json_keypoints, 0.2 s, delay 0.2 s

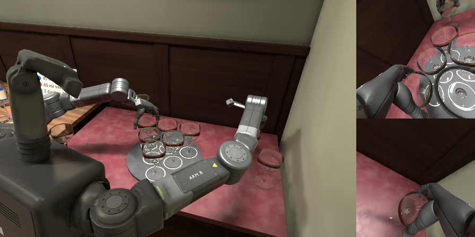R 761 -359 132, 0 0 -100, 100 1 0, 92, tips 15 -12 123, 21 95 125, 4 95 125, -13 91 121, -27 92 108. L 583 76 145, 0 0 -100, -94 34 0, 96, tips 15 17 120, 21 -109 122, 4 -108 124, -13 -102 122, -28 -98 105. Base. Camera -135 -477 742, 74 40 -54, 48 -88 1
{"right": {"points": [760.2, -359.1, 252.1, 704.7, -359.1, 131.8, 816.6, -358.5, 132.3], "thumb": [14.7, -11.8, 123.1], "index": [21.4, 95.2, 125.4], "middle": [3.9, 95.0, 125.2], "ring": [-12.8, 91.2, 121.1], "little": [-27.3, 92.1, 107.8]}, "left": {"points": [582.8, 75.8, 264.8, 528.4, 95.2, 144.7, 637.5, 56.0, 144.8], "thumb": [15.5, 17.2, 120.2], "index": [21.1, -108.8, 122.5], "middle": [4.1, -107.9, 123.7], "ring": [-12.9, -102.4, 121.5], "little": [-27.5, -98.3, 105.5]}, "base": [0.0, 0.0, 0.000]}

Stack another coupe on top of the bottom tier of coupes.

{"right": {"points": [760.6, -358.9, 254.0, 713.2, -358.8, 133.9, 808.9, -358.2, 134.2], "thumb": [15.0, 3.4, 127.0], "index": [21.4, 86.8, 125.4], "middle": [3.9, 88.7, 125.3], "ring": [-12.9, 89.5, 121.1], "little": [-27.3, 88.0, 109.2]}, "left": {"points": [590.1, 82.3, 294.7, 535.2, 101.1, 174.7, 644.9, 63.3, 174.7], "thumb": [15.9, 19.2, 119.2], "index": [21.1, -113.6, 120.3], "middle": [4.1, -112.5, 121.7], "ring": [-12.9, -114.1, 117.6], "little": [-28.4, -110.7, 97.9]}}
